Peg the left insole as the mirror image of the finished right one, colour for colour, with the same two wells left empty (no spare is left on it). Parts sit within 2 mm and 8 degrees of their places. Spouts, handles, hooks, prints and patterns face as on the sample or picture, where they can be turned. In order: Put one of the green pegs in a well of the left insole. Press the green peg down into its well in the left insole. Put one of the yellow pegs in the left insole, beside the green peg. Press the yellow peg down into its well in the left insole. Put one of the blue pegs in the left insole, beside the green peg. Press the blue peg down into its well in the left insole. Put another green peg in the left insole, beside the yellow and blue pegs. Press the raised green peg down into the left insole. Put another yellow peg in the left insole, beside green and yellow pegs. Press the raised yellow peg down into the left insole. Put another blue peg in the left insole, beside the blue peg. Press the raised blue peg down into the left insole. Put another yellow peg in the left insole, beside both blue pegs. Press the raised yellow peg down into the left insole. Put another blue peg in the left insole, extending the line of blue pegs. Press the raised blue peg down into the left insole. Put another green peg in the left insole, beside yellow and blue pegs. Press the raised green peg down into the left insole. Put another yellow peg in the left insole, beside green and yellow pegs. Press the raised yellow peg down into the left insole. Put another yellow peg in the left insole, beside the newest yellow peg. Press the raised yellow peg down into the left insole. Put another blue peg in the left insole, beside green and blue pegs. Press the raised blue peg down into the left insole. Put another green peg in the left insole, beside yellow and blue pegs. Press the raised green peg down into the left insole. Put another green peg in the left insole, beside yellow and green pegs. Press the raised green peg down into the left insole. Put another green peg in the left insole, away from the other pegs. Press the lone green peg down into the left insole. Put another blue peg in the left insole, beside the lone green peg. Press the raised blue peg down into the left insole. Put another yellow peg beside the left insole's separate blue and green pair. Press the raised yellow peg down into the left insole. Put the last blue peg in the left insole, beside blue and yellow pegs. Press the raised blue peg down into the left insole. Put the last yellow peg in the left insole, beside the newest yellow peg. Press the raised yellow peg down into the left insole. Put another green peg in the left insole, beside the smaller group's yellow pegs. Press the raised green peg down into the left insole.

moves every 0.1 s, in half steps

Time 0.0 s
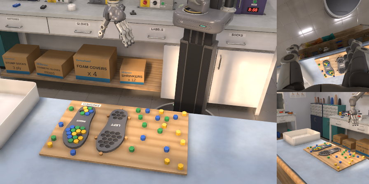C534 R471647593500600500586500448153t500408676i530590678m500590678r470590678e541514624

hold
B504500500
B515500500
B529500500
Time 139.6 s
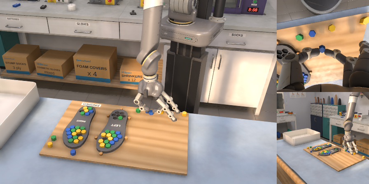C534 R516700504508600497593492464013t500479658i530616664m500515660r470616664e523537535

R401500495501488503500
R402500494499488502500
R402500494499488504500
R402500494500488504500e462520511
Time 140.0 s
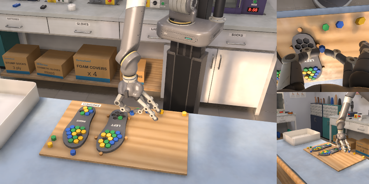C534 R494700503506600498596494473013t500479658i530616664m500515660r470616664e512540539

R406500495501488503500e465520508
R425502496501490503500
R446502497499490502500
R467502498499490502500
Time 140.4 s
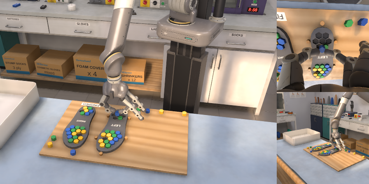C534 R478700502505600499598495481013t500479658i530616664m500515660r470616664e504545541

R479504499499494502500
R490506498
R496508499
R500506500
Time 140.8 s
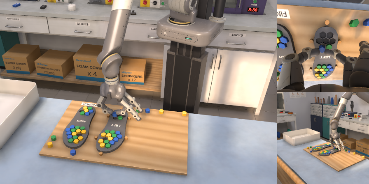C534 R476702502505600499598495483013t500479658i530616664m500515660r470616664e503546541

hold
R500500500500498500500
hold
hold
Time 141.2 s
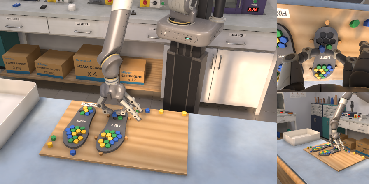C534 R476702502505600499599495484013t500479658i530616664m500515660r470616664e502547541

R503504499
R503508497
R503512497
R500512500
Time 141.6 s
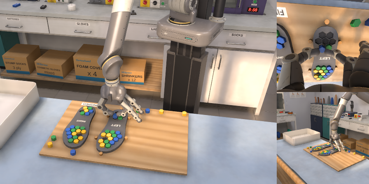C534 R477704501505600499599495484013t500479658i530616664m500515660r470616664e502548540

R500512500
R500510500
R500506500
hold
R500502500
hold
Rt500501500
Rm500499500
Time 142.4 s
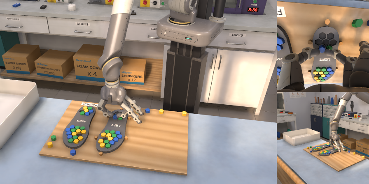C534 R477705501505600499599495484013t500479658i530616664m500515660r470616664e502549540

R500500500t500499500m500501500
Rt500498500m500502500
R500498500t500496500m500504500
R502490501t500496500m500504500
R504484500501500498500t500499500i500504497m500505500r500503497
R513488499500500494500i500506495r500506495
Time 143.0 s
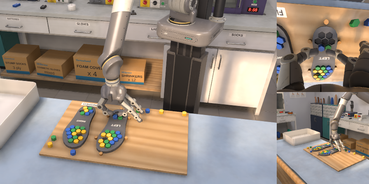C534 R478703501506600499599494484021t500476658i530617663m500520660r470617663e502548541

R522496498498500493500i500507495r500507495
R522502499498500493500t500501500i500505496r500505496
R518506498i500503497r500503498
R507512498
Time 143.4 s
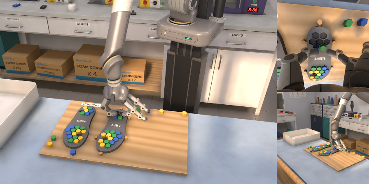C534 R482704501510600498598490484022t500477658i530623658m500521660r470622660e501548542

R502518501i500502499r500504496
R499526502r500502498
R499528504501500498500
R501522503t500498503r500503497
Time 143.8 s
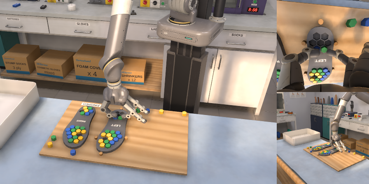C534 R481706501509600498598491484019t500480653i530625657m500522661r470622659e500550541

Rt500496505
Rt500495506
Rt500494507m500499499
R506514502t500489508m500502499
R506498502t500488509m500503499
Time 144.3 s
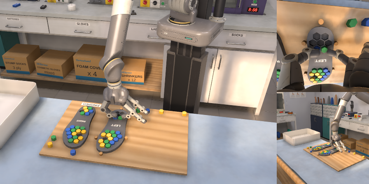C534 R481706501509600498598491484019t500480654i530625657m500522660r470622659e500550541

R508484503t500487509
R518478509499504497500t500488507
R538480514499508497500t500493503
R561486519499510497500t500502497
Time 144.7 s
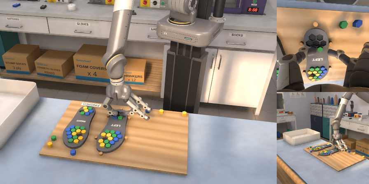C534 R486702502510599498598490481035t500467663i530625657m500525660r470622659e502545543

R580496521501510498500t500506496
R583500522501508498500t500506496
R583500524499508497500e533480491
R584500527499510497500e533482491
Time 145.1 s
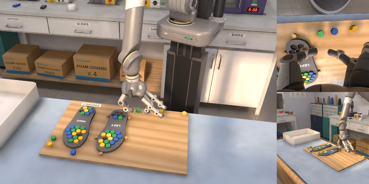C534 R504702507511599496596488474030t500472659i530625657m500525660r470622659e509540541

R584500527501510498500
R585500525501508498500
R583500524501508498500
R567504521499510497500
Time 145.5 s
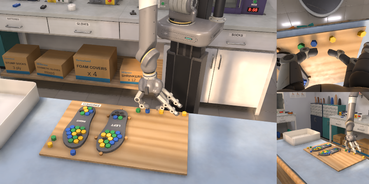C534 R523702513512599496594488467029t500473658i530625657m500525660r470622659e517537539

R550510514499508497500
R531512509501506498500
R518510504501504498500
R509506503
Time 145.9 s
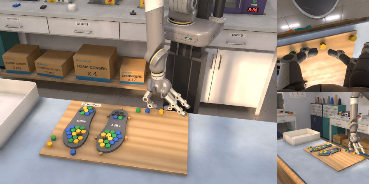C534 R531704515512599495592487462029t500473658i530625657m500525660r470622659e518538537

hold
hold
hold
R502508501t500503500m500496501r500502498
